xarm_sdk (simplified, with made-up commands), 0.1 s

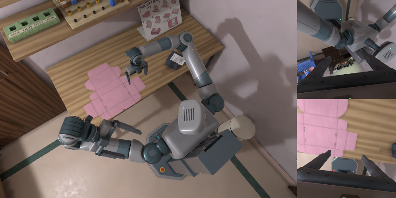R 549 -2 179, 0 0 -100, -7 -100 0, 128. L 155 306 458, -57 -50 -65, 23 -86 46, 128. Base. Camera 41 302 1205, 30 -24 -92, -61 -79 1
right.set_servo_cartesian([548.5, -2.1, 179.1, -179.8, 0.1, -3.9])
right.set_gripper_position(850)
left.set_servo_cartesian([155.4, 306.4, 458.3, 144.7, 37.3, -8.1])
left.set_gripper_position(850)
base.move(0.0, 0.0, 0.0)

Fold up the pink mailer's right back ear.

right.set_servo_cartesian([548.4, -2.2, 178.9, -179.8, 0.1, -3.9])
left.set_servo_cartesian([198.0, 266.6, 458.3, 142.8, 36.1, -6.8])
base.move(-0.1, 0.0, 0.0)
